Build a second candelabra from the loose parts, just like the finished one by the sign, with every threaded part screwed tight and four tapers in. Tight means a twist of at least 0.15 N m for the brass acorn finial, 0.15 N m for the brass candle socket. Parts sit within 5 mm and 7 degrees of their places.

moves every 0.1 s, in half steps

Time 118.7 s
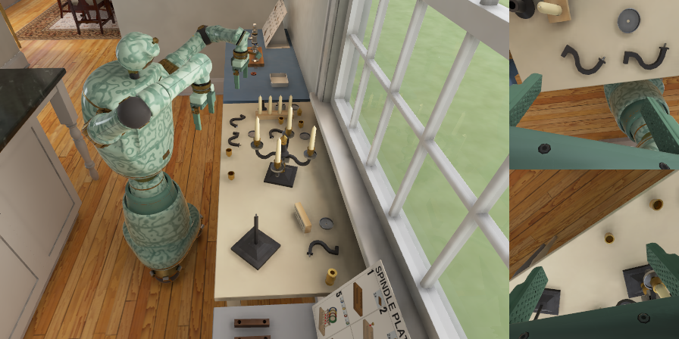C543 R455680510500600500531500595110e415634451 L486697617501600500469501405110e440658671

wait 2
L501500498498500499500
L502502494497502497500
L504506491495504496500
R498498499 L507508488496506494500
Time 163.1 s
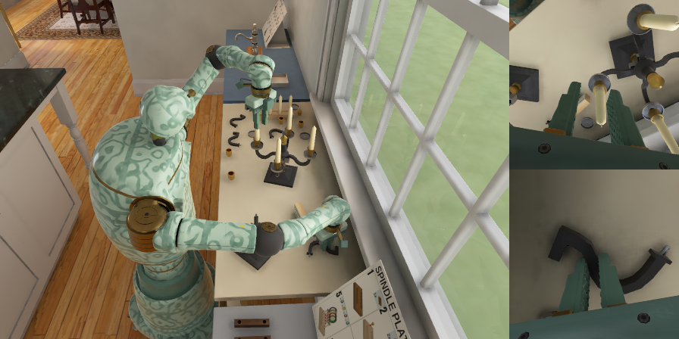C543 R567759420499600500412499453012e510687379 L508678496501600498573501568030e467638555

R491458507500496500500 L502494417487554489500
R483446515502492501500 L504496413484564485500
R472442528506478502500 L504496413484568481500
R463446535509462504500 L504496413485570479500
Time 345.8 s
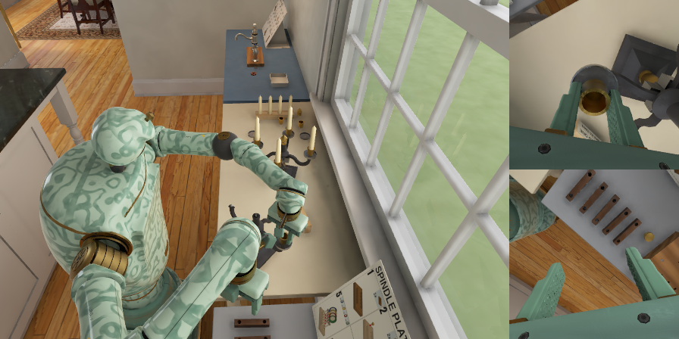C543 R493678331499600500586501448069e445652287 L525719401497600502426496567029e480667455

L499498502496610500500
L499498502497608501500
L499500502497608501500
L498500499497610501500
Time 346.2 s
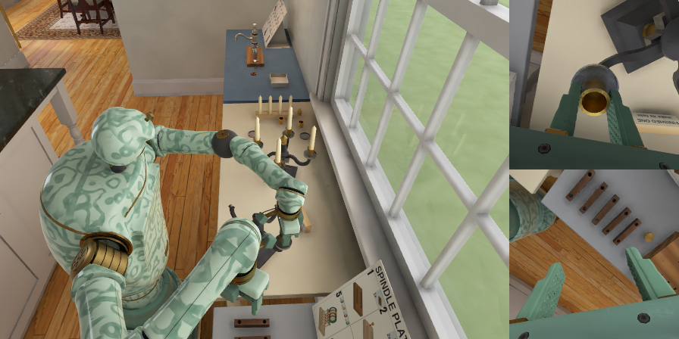C543 R493678331499600500586501448069e445652287 L525719401497600502497498600029e479665455

L497498501497610501500
L499498502497608501500
L499500502497608501500
L498500499497610501500
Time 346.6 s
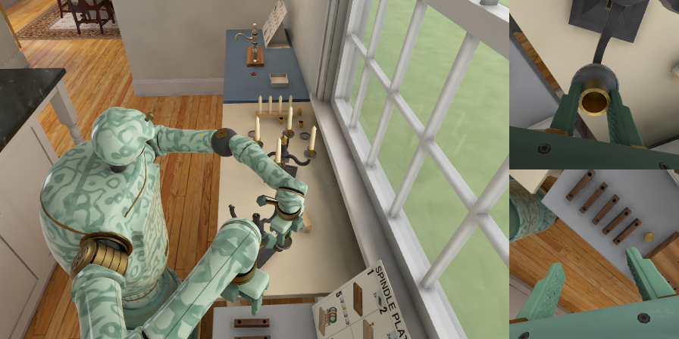C543 R493678331499600500586501448069e445652287 L525719401498600502570500571029e479664455

L498498499497610503500
L499498502497610503500
L499498502497608501500
L499498502497608501500
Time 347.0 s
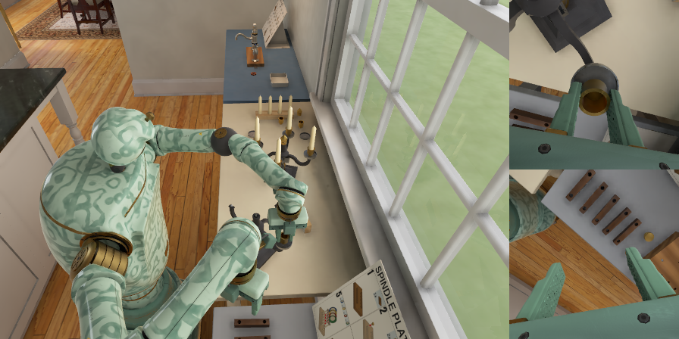C543 R493678331499600500586501448069e445652287 L525719401498600502600502499029e479662455

L497498501497610501500
L499498502497610501500
L499498502497610501500
L498498499497608501500
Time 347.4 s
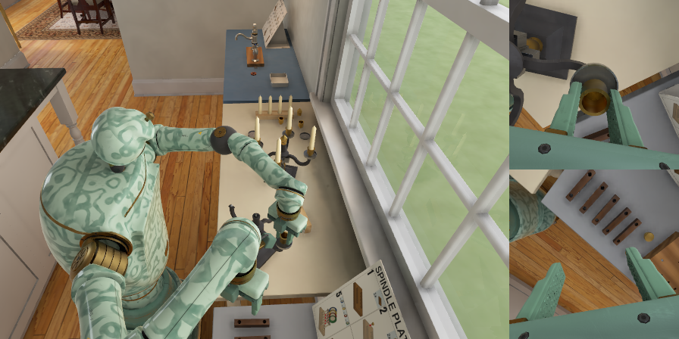C543 R493678331499600500586501448069e445652287 L525719401498600502568503427029e479661455

L498498499497608501500e503504499
L500498500497610501500
L500496500497582501500
L500496500500538500500
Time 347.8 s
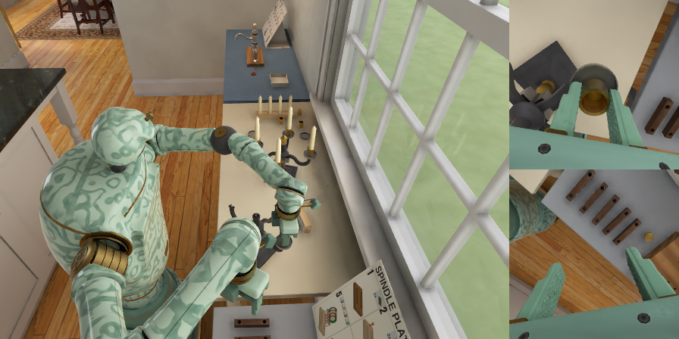C543 R493678332499600500586501448069e445652287 L525719401498600501502501400029e479662455

hold
hold
L500496500500500500510
hold
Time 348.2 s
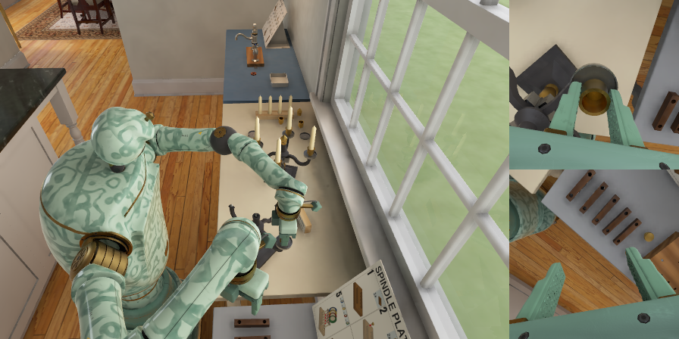C543 R493678332499600500586501448069e445652287 L525719401498600502497502400039e478662455

L498498499
L498500499500472500500
L497500501501428498500
L499500502503400499500
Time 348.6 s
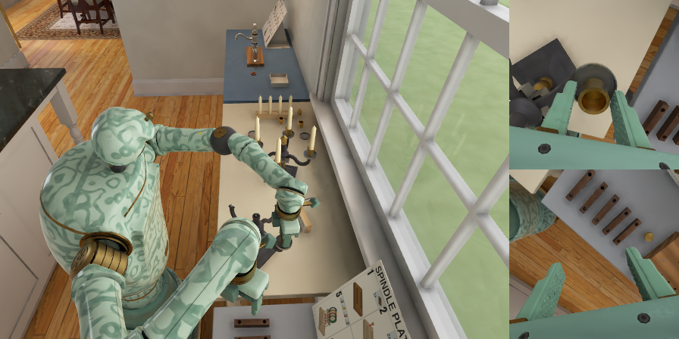C543 R493678331499600500586501448069e445652287 L525719401498600502521502402039e479662455

L499500502503392499500
L498500499503390499500
L498498499503390497500
L498498499503390497500
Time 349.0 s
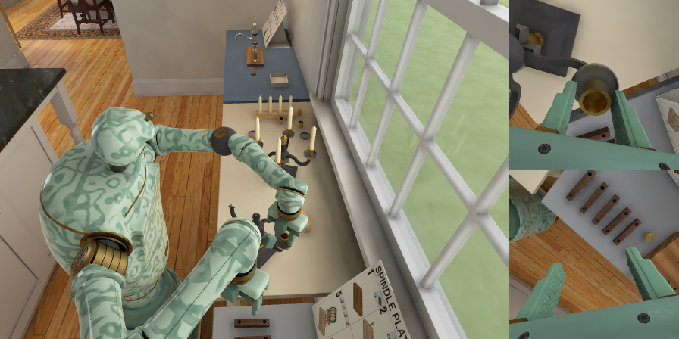C543 R493678331499600500586501448069e445652287 L525719401497600502585503448039e479662455

L500498500501392498500
L499500502501392498500
L499500502503390499500
L498498499503390499500
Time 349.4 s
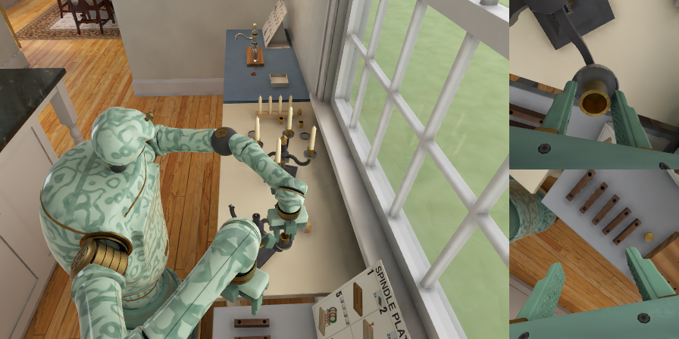C543 R493678332499600500586501448069e445652287 L525719401497600502597502525039e479663455

L498498499503390497500e504512501
L498500499503392497500
L499500502503392499500
L499498502503390499500
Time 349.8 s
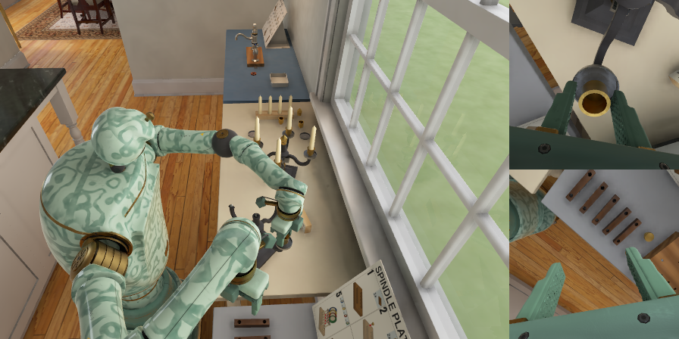C543 R493678332499600500586501448069e445652287 L525719401498600502549500587039e479665456

L498498499503390499500
L498500499503390497500
L498500499503392497500
L497500501503392499500
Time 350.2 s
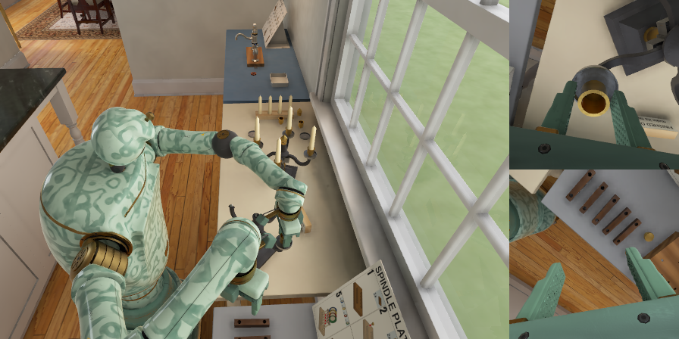C543 R493678331499600500586501448069e445652287 L525719401498600502470498595039e480666456

L499498502503390499500
L500498500503390499500
L498498499503392497500
L498500499503392497500
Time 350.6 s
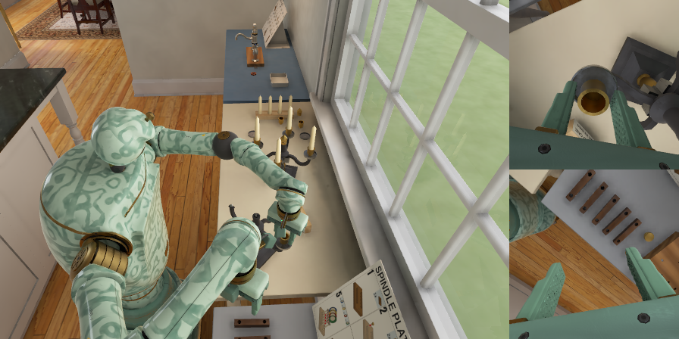C543 R493678331499600500586501448069e445652287 L525718401498600502411497545039e480667456

L499500502503390499500
L499500502503390499500
L497500501503392499500e502516501
L498498499503392497500
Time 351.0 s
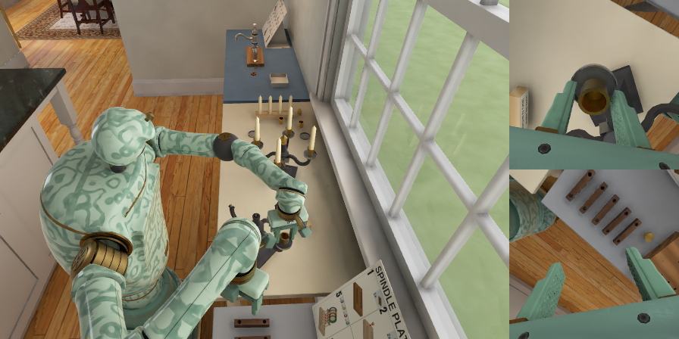C543 R493678331499600500586501448069e445652287 L525719401497600502406498466039e480669456

L498500499503390497500
L498500499501418498500
L499500502500462500500
L499498502
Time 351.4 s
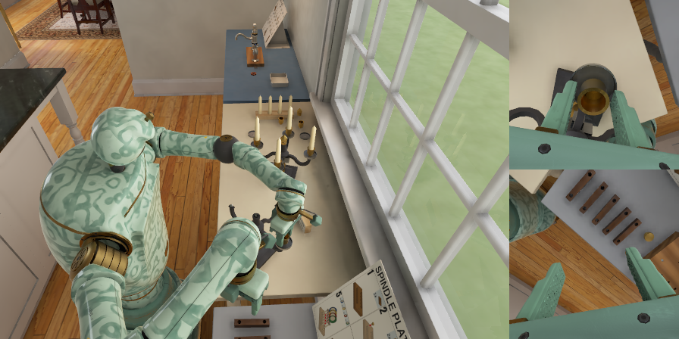C543 R493678331499600500586501448069e445652287 L525719401498600502439500420039e480671456

L498498499500500500461
hold
hold
hold
hold
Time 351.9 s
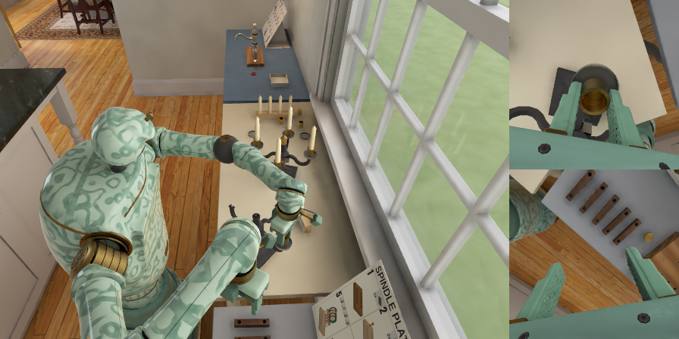C543 R493678331499600500586501448069e445652287 L525719401497600502440500420029e480671456

L499500502500528500500
L499498502497572501500
L500498500497600501500
L500498500497608501500
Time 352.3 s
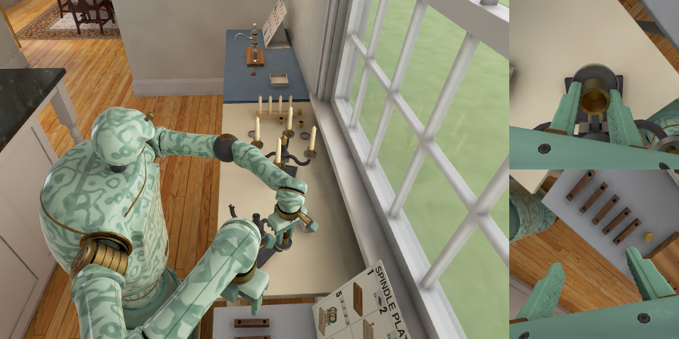C543 R493678331499600500586501448069e445652287 L525719401497600501411498454029e480670456

L498498499497610501500
L500498500497610501500
L500498500497610501500
L498498499497608501500
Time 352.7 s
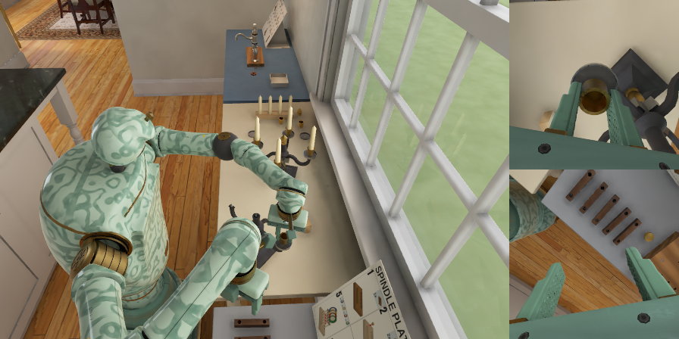C543 R493678331499600500586501448069e445652287 L525719401497600502406497533029e480667455

L497498501497608501500
L499498502497610501500
L499498502497610501500
L499498502497610501500
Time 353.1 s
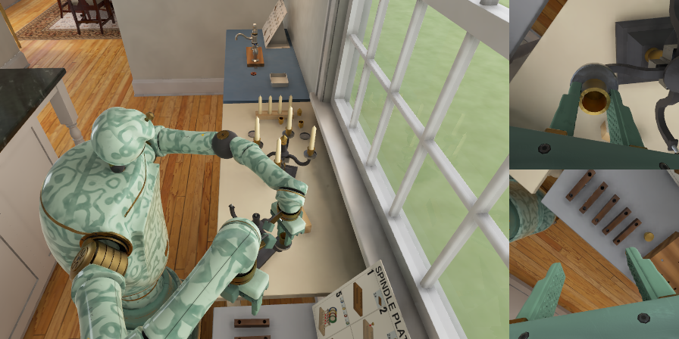C543 R493678331499600500586501448069e445652287 L525719401497600502458497591029e479665455

L498500499497608501500
L498500499497608501500
L497500501496610500500
L499498502496610500500
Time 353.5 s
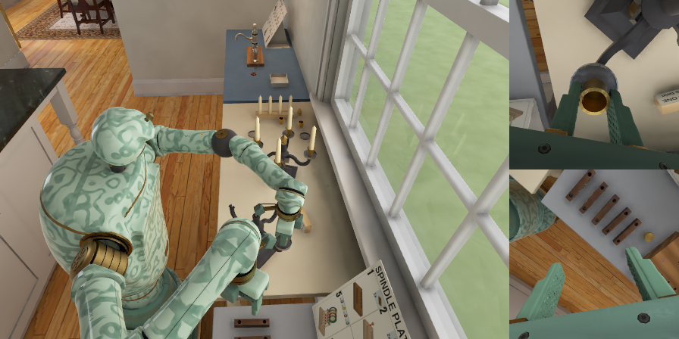C543 R493678331499600500586501448069e445652287 L525719400498600502537499593029e479664455

L499498502497608501500
L499500502497608501500e503502497
L499500502497610501500
L499498502497610501500
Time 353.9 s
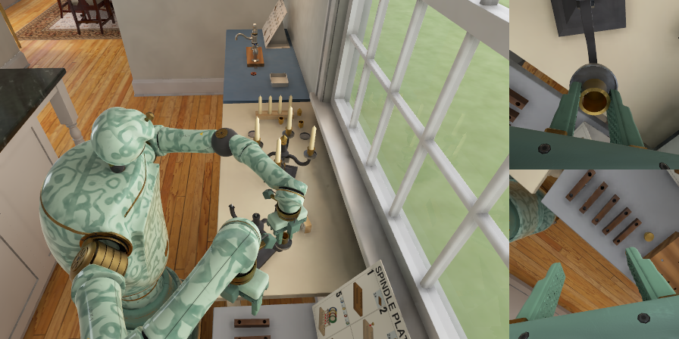C543 R493678331499600500586501448069e445652287 L525719401498600502592501538029e479664456

L497498501497610501500
L497498501497608501500
L497498501499608502500
L499498502499610502500
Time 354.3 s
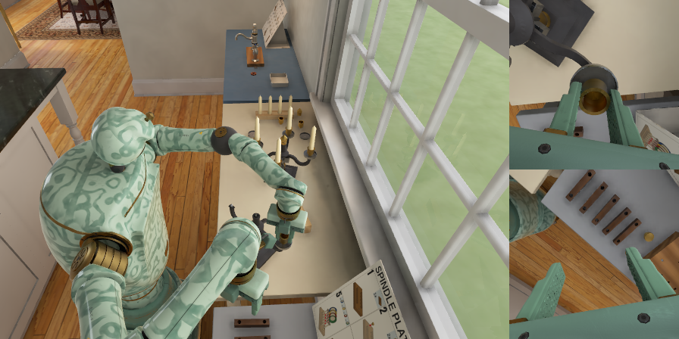C543 R493678331499600500586501448069e445652287 L525719401498600502592502460029e479662456

L500498500497610503500
L500498500497610503500
L500498500497608501500
L500498500498608499500
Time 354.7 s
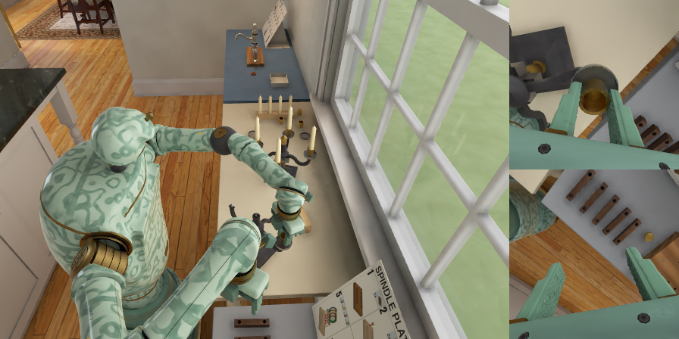C543 R493678332499600500586501448069e445652287 L525719401497600502534502406029e478662455

L500496500498582499500
L500496500498538499500
hold
hold
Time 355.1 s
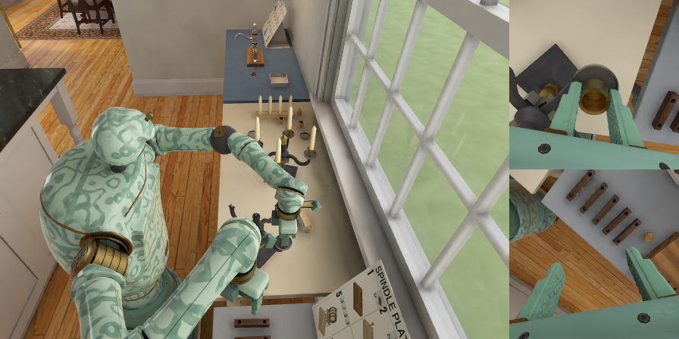C543 R493678332499600500586501448069e445652287 L525719401497600501497501400029e478661455

L500498500500500500510
hold
hold
hold
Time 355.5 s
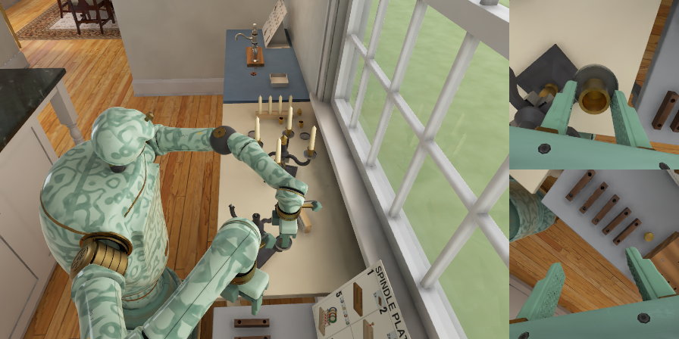C543 R493678331499600500586501448069e445652287 L525719401497600502497501400039e478661455

L500498500501490498500
L500498500501450498500
L498498499503412499500
L497500501503394499500
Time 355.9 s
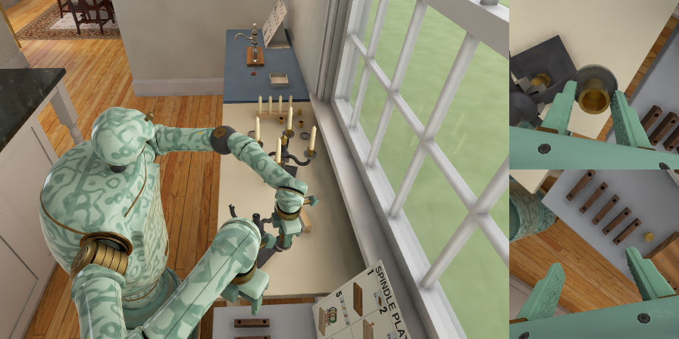C543 R493678331499600500586501448069e445652287 L525718401498600502531502405039e478661455

L497500501503390499500
L499500502503390499500e503512503
L500498500503392499500
L500500500503392497500
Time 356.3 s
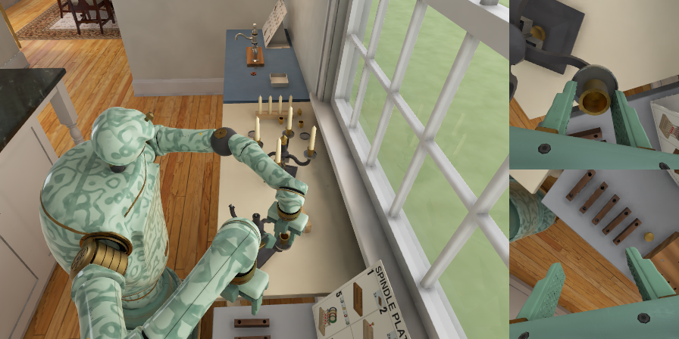C543 R493678331499600500586501448069e445652287 L525719401497600502590503457039e479663455

L498498499503390497500
L497498501501390496500
L497500501501392498500
L500500500503392499500
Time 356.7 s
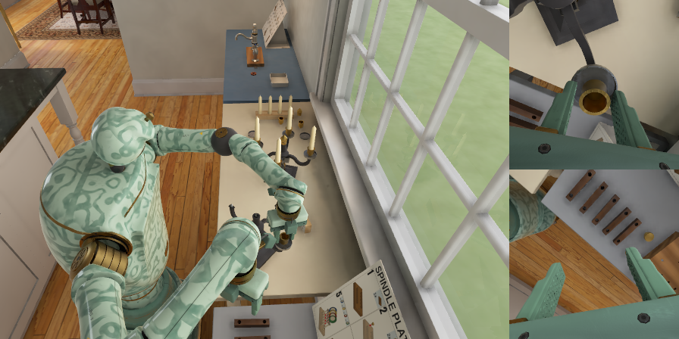C543 R493678331499600500586501448069e445652287 L525719401498600501594502535039e479663456

L500500500503390499500
L498498499503390497500
L497498501503390499500
L498498499503390499500
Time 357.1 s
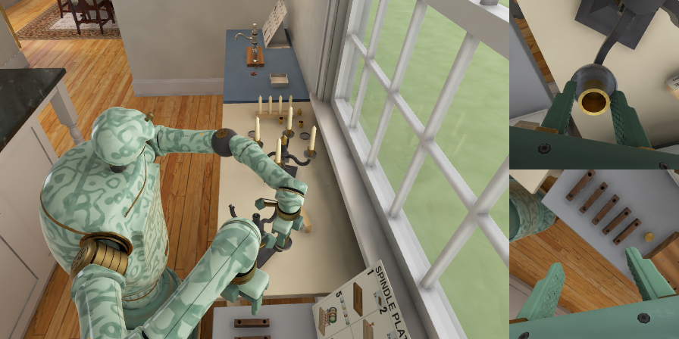C543 R493678331499600500586501448069e445652287 L525718401497600502539499592039e479664455

L500500500503390499500
L498500499503392497500
L497500501503392497500e503512503
L497498501503390499500
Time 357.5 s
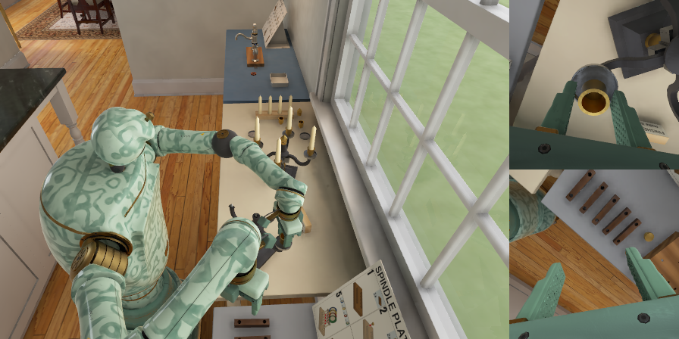C543 R493678331499600500586501448069e445652287 L525719401498600502461497592039e479666456

L499500502503390499500
L500500500503392499500
L498500499503392497500
L498498499503392497500
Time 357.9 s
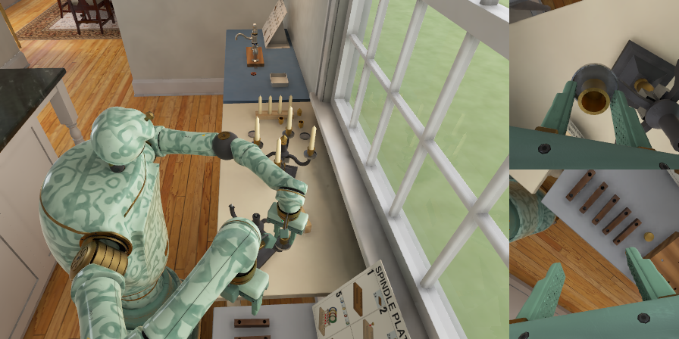C543 R493678331499600500586501448069e445652287 L525719401498600502407497535039e480668456

L497498501503390499500
L499500502503390499500
L500500500503392499500
L498500499503390499500
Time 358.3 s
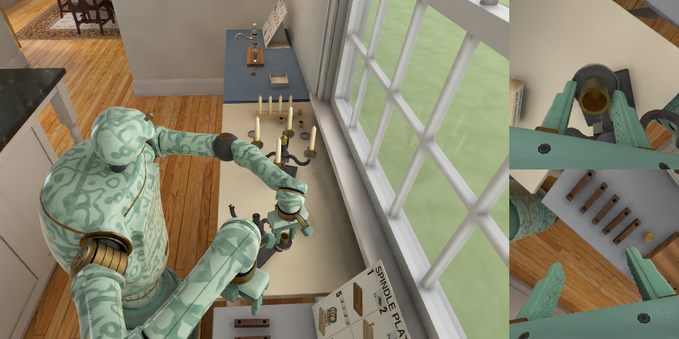C543 R493678331499600500586501448069e445652287 L525719401497600502410499457039e480669456

L498498499503400499500e500516500
L499498502501440498500
L499500502501480498500
hold
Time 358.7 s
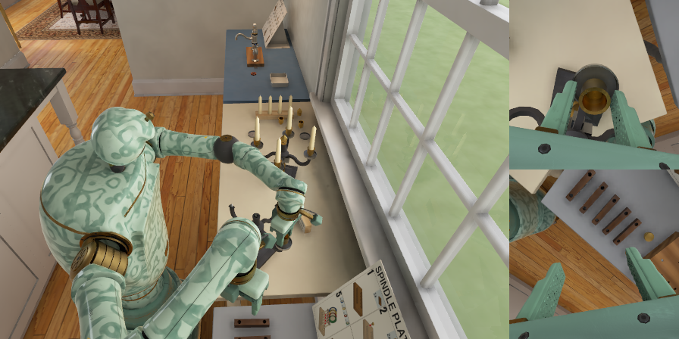C543 R493678331499600500586501448069e445652287 L525719401498600502440500420039e480671456

L498498499500500500461
L498498499
hold
hold
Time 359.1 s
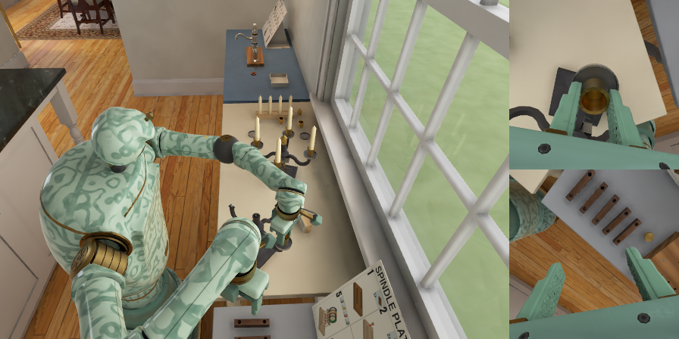C543 R493678331499600500586501448069e445652287 L525719401498600502440500420029e480671456

L498500499500512500500
L498500499499552502500
L500498500497592501500
L499498502497610501500
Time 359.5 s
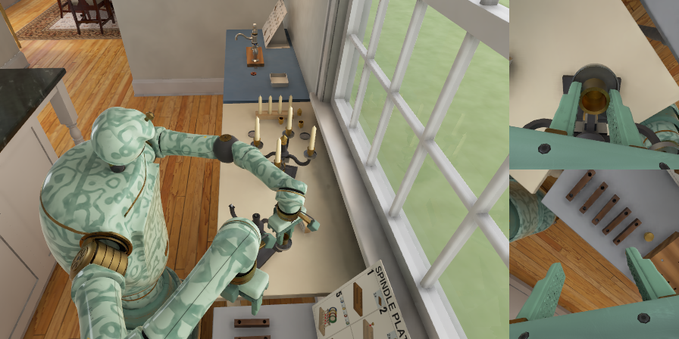C543 R493678331499600500586501448069e445652287 L525719401498600502416499446029e480670456

L499498502497612501500
L500498500497612501500
L498498499497612501500
L498498499497614501500
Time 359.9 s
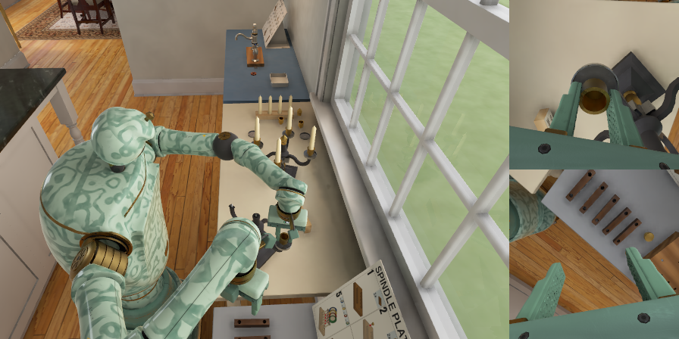C543 R493678331499600500586501448069e445652287 L525719401498600501403497526029e480668456

L497498501497614501500
L499498502497612501500
L499498502497612501500
L499500502497612501500
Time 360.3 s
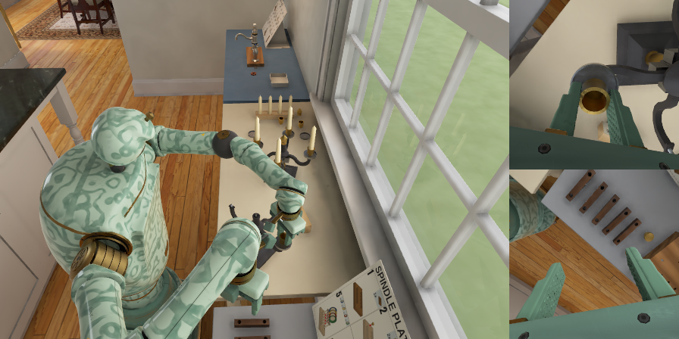C543 R493678331499600500586501448069e445652287 L525719401497600501454498589029e480666456

L499500502497612501500
L498500499497612501500
L497500501497614501500
L497498501497614501500
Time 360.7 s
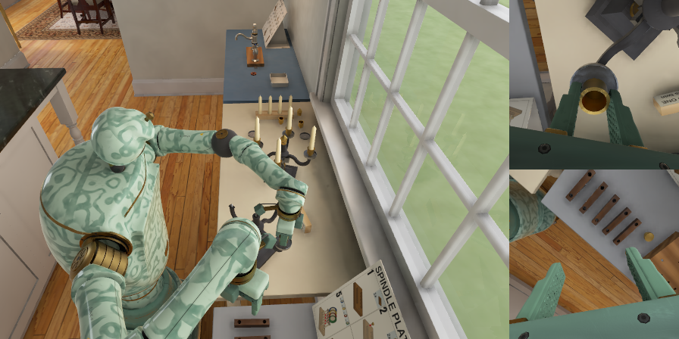C543 R493678331499600500586501448069e445652287 L525719400497600502535499594029e479664455

L499498502497606501500
L499500502497586501500
L499500502498564499500
L497498501498554499500
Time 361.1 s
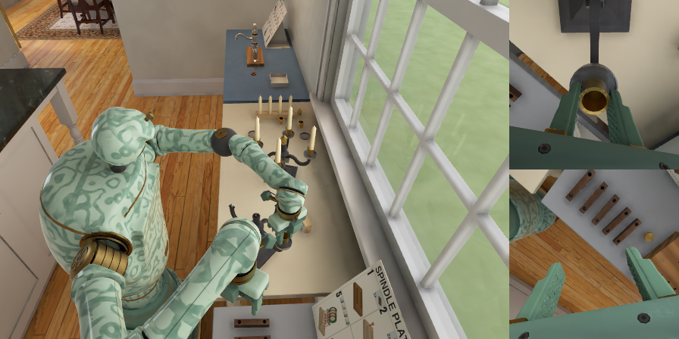C543 R493678331499600500586501448069e445652287 L525719401498600502584501553029e479663455

L497498501499552502500
L499500502499552502500
L499498502500552500500
L499498502498552499500
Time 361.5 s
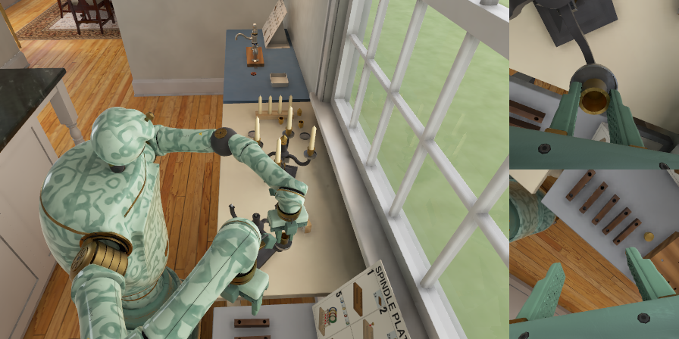C543 R493678331499600500586501448069e445652287 L525719401497600502598502518029e479663455

L499498502498552499500
L499498502500552500500
L500498500500552500500
L500498500500554500500
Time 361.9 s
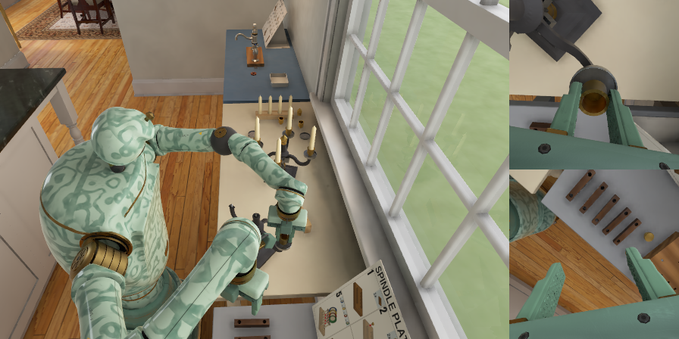C543 R493678331499600500586501448069e445652287 L525719401497600502598503480028e479662455

L500498500498550499500
L499500502500484500500
hold
hold
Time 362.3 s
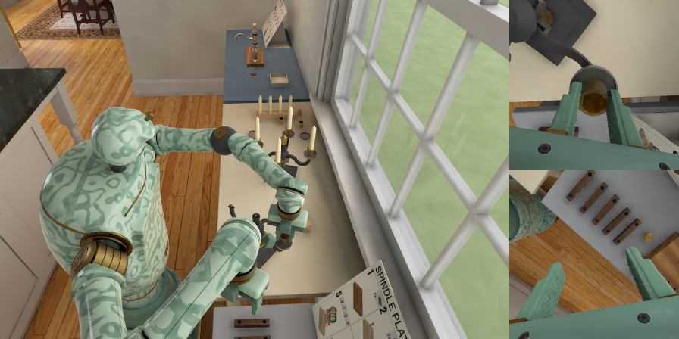C543 R493678332499600500586501448069e445652287 L525719401498600502597503476028e479662455

hold
hold
hold
L498498499500498500516
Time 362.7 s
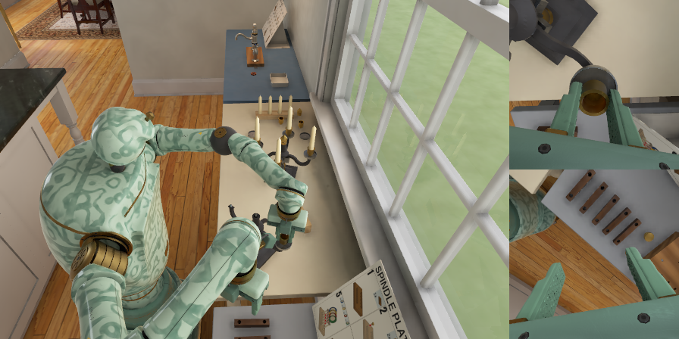C543 R493678331499600500586501448069e445652287 L525719401498600502597503476028e479662455

hold
L498498499
hold
L500498500
L500490500
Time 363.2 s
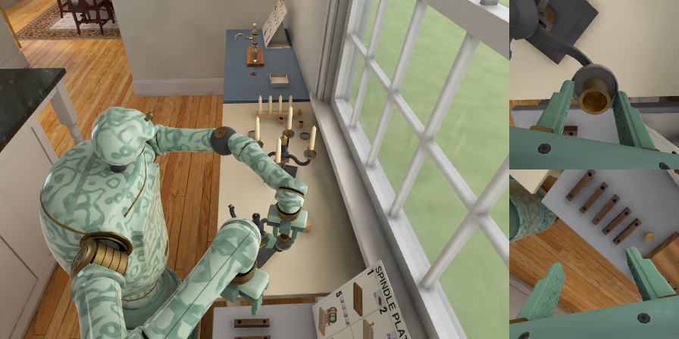C543 R493678331499600500586501448069e445652287 L525719401498600502597503477044e478662455

L497476501
L497458503
L494444510
L485440527
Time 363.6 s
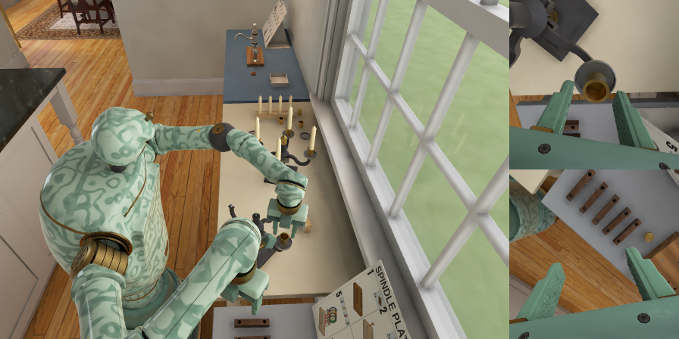C543 R493678331499600500586501448069e445652287 L524711401498600502597503477044e478657455

L474448544
L462464565
L453480576
L453490578499500502500
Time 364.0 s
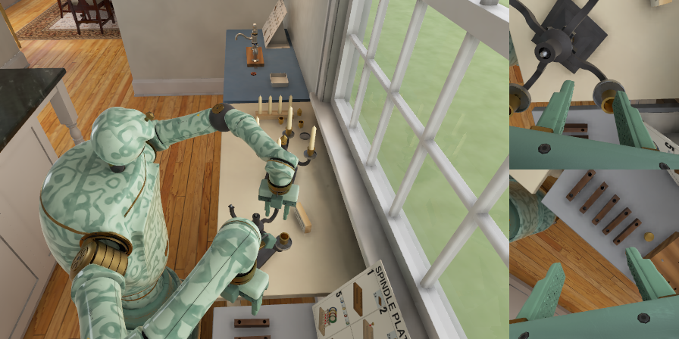C543 R493678331499600500586501448069e445652287 L517703414498600502597502477044e477649473

L458496570
L468500550
L480500529
L490500513
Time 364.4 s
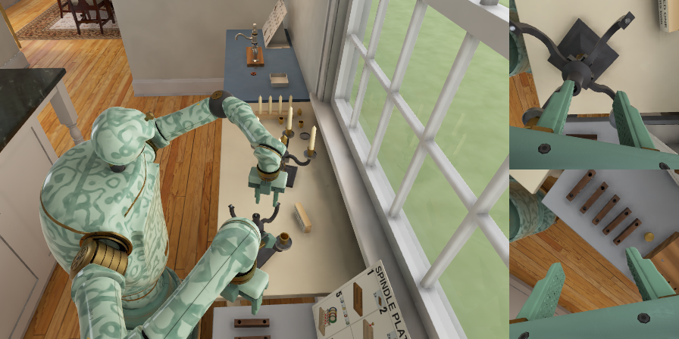C543 R493678332499600500586501448069e445652287 L511702425498600501597502477044e475648487

hold
hold
hold
B500504498
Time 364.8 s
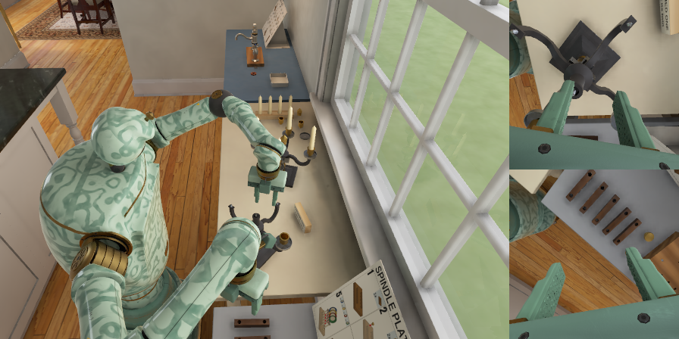C543 R493678331499600500586501448069e445652287 L511703425498600502597503477044e475648488

B502512493
B503523486
B505533479
B507543474
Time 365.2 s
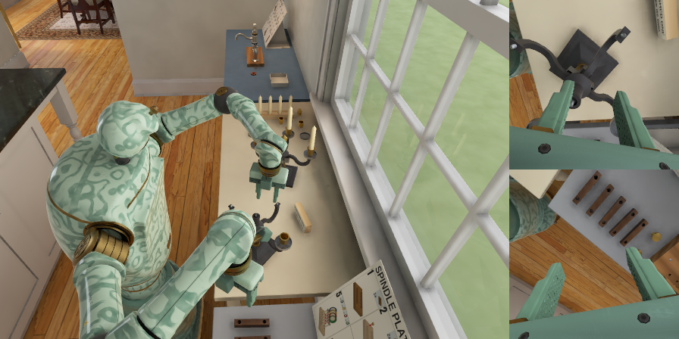C543 R490678338499600500583501444069e441652294 L512703431498600502596503472044e479648493

B508551469
B509558464
B510563461
B511566459
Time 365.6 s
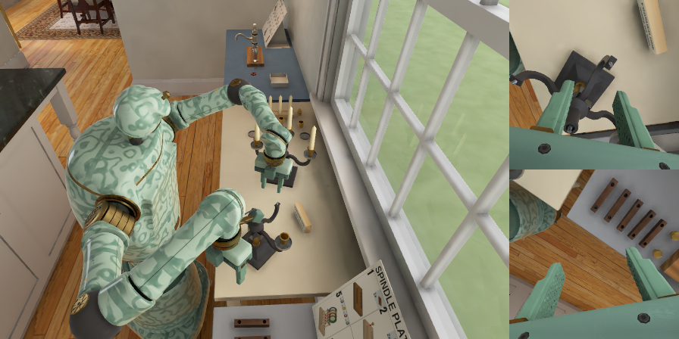C543 R485678352499600501577501436069e432652313 L517703442498600502593503462044e490648507

B511567459
B511567459
B510564460
B510559463
